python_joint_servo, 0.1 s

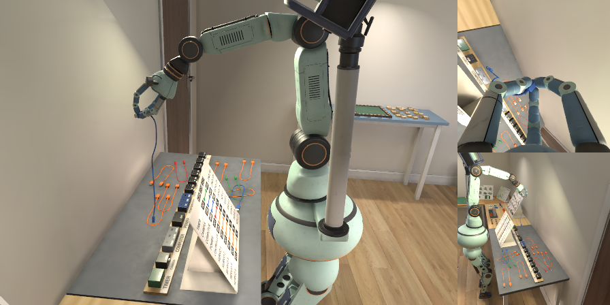R joints -6 -2 105 4 34 51, 537 69 510, 62 12 -78, 56 -76 33, 8, tips 0 -12 146, 10 5 145, -10 6 145. Torso joints 313. Base. Camera 191 1072 843, 6 -91 -41, -100 -8 4
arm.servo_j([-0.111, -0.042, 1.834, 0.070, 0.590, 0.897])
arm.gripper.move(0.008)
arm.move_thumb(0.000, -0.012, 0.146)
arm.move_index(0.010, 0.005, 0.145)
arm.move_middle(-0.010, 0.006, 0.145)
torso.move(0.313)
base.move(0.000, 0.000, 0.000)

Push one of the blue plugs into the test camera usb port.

arm.servo_j([-0.224, 0.035, 1.770, -0.138, 0.551, 1.206])
arm.gripper.move(0.000)
arm.move_thumb(-0.001, -0.007, 0.143)
arm.move_index(0.006, 0.002, 0.143)
arm.move_middle(-0.006, 0.002, 0.143)
